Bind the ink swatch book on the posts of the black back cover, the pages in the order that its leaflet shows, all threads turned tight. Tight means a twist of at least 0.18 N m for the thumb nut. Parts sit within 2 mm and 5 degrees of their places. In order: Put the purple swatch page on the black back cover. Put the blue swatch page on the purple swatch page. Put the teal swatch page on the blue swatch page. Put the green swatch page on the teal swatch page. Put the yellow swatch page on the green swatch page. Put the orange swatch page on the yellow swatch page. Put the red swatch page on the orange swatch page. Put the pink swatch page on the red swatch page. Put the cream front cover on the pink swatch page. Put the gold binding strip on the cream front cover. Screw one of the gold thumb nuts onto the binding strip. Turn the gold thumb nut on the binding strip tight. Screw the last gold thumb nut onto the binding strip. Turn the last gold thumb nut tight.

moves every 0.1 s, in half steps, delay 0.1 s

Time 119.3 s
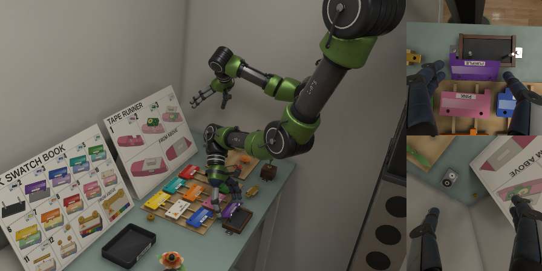C527 R524660629463590523416478451126t500425646i512574647m488574647e608617571 L544706525540589480450503414107t500563645i512439646m488439646e572618485

L506512494
L505508497
L505506497
hold
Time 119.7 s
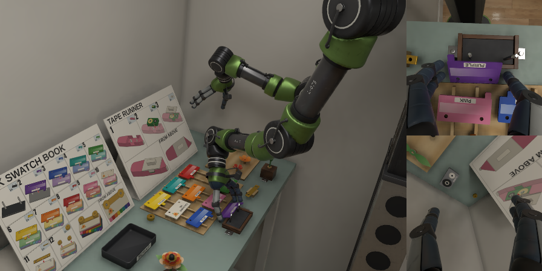C527 R524660629463590523416478451126t500425646i512574647m488574647e608617571 L545708525540589480450503414107t500563645i512439646m488439646e572618485

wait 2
L503500496
L503502496t500496500i500505500m500505500
Lt500495500
Lt500495500i500505500m500506500
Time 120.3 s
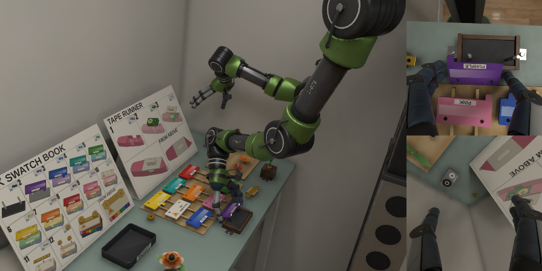C527 R524660629463590523416478451126t500425646i512574647m488574647e608617571 L545708525540589480450503414105t500562645i512440646m488439646e572618485

Lt500495500i500505500m500506500
Lt500495500i500506500m500507500
Lt500498500i500501500m500507501
Lt500501500m500507501
